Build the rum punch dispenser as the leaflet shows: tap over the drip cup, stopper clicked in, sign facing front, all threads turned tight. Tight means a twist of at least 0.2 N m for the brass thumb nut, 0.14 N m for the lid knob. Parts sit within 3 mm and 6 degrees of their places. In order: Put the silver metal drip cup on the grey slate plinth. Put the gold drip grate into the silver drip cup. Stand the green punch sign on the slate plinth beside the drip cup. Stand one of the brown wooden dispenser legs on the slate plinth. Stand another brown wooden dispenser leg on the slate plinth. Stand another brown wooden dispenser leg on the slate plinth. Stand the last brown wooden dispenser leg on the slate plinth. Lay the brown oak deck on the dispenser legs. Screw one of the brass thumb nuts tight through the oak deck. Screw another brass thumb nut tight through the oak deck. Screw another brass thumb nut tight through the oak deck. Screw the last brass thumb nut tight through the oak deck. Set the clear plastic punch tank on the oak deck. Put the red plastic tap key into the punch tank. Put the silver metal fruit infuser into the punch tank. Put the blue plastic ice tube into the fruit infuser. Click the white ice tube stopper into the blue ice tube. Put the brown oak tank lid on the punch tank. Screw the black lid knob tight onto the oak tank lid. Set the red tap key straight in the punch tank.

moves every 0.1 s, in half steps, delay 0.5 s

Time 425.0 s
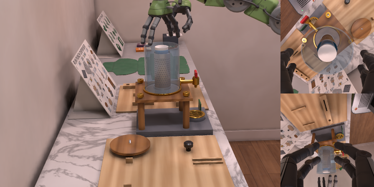C520 R541587704486582445597499475031t519476646i518523646m482524646r482476647e614551697 L517581625500600500430500429126t519582641i518416640m482416640r482584640e585540593

hold
R504496494
hold
hold
hold
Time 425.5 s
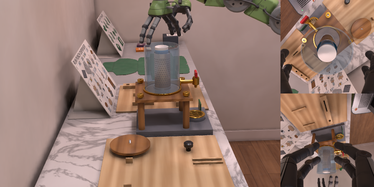C520 R541587704486582445597499475031t519476646i518523646m482524646r482476647e614551697 L517581625500600500430500429126t519587638i518413638m482413638r482587638e585540593

hold
B503507500
B509519499
B516532499
B521543499
B524551499
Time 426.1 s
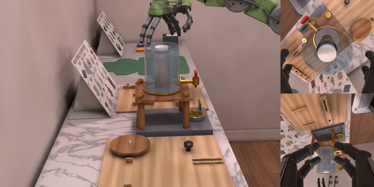C520 R541587704486582445597499475031t519476646i518523646m482524646r482476647e614551697 L517581625500600500430500429126t519587638i518413638m482413638r482587638e585540593

B526554498
B526553499
B523549499
B519542498
